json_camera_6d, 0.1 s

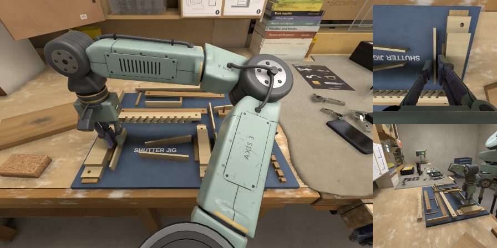R -213 45 471, 0 72 69, -100 1 -1, 14. Base. Head 0 44. Camera 432, 0 -72 -69
{"arm": {"position": [-0.213, 0.045, 0.471], "rotation": [0.010, 0.691, -0.723, -1.000, 0.006, -0.009], "gripper": 0.014}, "base": [0.000, 0.000, 0.000], "head": [0.001, 0.767]}

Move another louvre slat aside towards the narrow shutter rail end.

{"arm": {"position": [-0.213, 0.054, 0.480], "rotation": [0.011, 0.690, -0.724, -1.000, 0.006, -0.009], "gripper": 0.014}, "base": [0.000, 0.000, 0.000], "head": [0.002, 0.767]}
